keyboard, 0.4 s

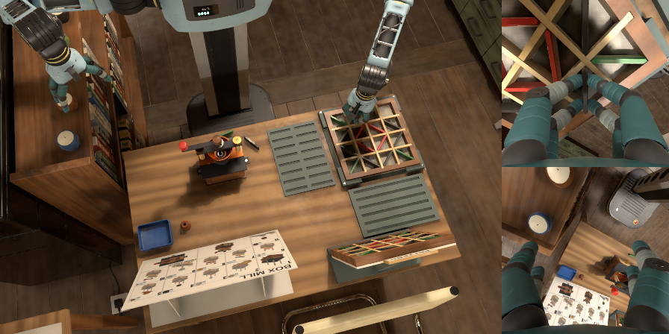R -447 879 558, 0 100 0, 73 0 68, 112, tips 19 -66 131, 19 66 131, -19 66 131, -19 -66 131. L 325 1197 645, 1 100 -1, -84 1 54, 1, tips 19 8 130, 19 -9 130, -19 -8 131, -19 9 131. Base. Camera 1232, -2 93 36, 100 2 0

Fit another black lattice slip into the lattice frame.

L> z15 thumb 0 14 3 index 0 -17 5 middle 0 -19 5 ring 0 17 5
